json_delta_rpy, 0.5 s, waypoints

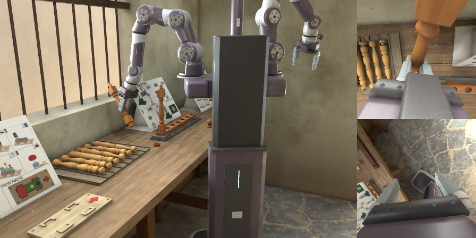R 175 -403 1213, 27 -2 -96, -71 -68 -19, 94. L 198 536 993, 12 34 -93, 77 -62 -13, 28. Base. Camera -1470 295 1378, 97 -3 -26, -3 -100 -1

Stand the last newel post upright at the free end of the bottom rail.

{"right": {"position": {"x": 0.5, "y": -0.4, "z": -0.3}, "rotation": {"roll": 0.1, "pitch": -0.1, "yaw": 0.0}}, "left": {"position": {"x": 106.4, "y": -7.7, "z": 93.7}, "rotation": {"roll": 34.7, "pitch": -3.6, "yaw": -5.0}, "grip": 0.00}}
